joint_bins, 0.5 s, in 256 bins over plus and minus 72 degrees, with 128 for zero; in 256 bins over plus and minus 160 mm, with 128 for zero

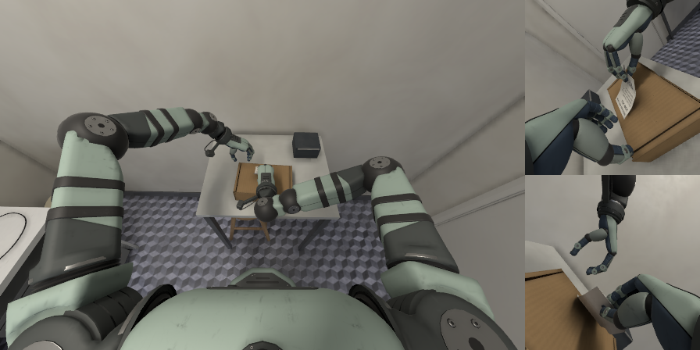R joints 81 18 63 116 -5 97 -72, 500 -2 137, 57 -4 -82, 82 1 57, 0, tips 12 33 104, 18 43 105, 3 42 105, -10 38 102. L joints 108 20 41 72 10 -40 -94, 574 84 137, 0 0 -100, -11 99 0, 40, tips 13 -13 105, 17 -66 105, 3 -65 105, -10 -66 102. Torso joints 766. Base. Head 0 56. Camera 126 2 687, 56 0 -83, 0 -100 0

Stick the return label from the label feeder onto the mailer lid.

129 122 117 125 128 130 140 0 128 128 128 128 128 128 128 128 128 128 128 128 117 112 136 122 131 140 133 126 128 128 128 128 128 128 128 128 128 128 128 128 128 128 128 128 128 128
